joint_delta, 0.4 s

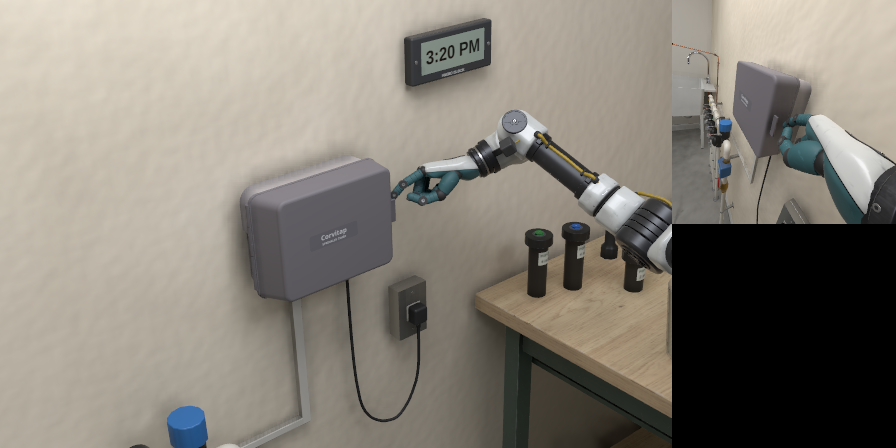R joints 46 67 60 96 -72 -19, 516 -613 1176, 38 43 -82, 92 -6 40, 0, tips 33 78 95, 29 110 121, 5 40 64, -10 38 59, -22 38 55. Torso joints 386. Camera 384 881 1884, 17 -89 -43, -98 -16 -6

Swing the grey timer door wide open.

R499493506507486477500t500500500i500499501m500500501r500500500l500500500
